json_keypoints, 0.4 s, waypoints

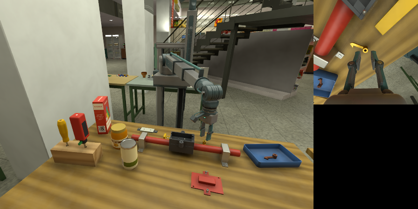R 799 324 51, 0 0 -100, -71 -71 0, 27. Base. Camera 1471 239 485, -89 -23 -39, -24 97 0
{"arm": {"points": [799.3, 323.8, 170.7, 815.4, 340.8, 50.7, 782.2, 307.7, 50.7]}, "base": [0.0, 0.0, 0.000]}

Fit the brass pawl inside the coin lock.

{"arm": {"points": [801.6, 324.1, 144.7, 817.9, 340.5, 24.7, 784.7, 307.2, 24.8]}}
